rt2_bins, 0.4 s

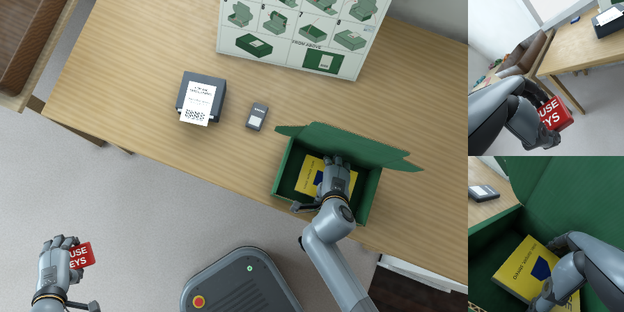R 298 -431 807, 3 -4 -100, 62 -78 5, 96, tips 17 -18 120, 29 105 123, 6 103 125, -18 103 121. L 465 199 913, 8 -3 -100, -96 26 -8, 50, tips 16 -12 124, 26 -78 125, 6 -79 125, -15 -79 121. Base. Camera 336 -167 1888, 14 -8 -99, -54 -84 0

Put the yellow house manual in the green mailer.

0 128 128 115 130 129 128 14 128 128 128 128 128 128 128 128 128 128 128 128 128 128 128 128 128 128 163 128 128 128 128 128 128 128 128 128 128 128 128 128 128 128
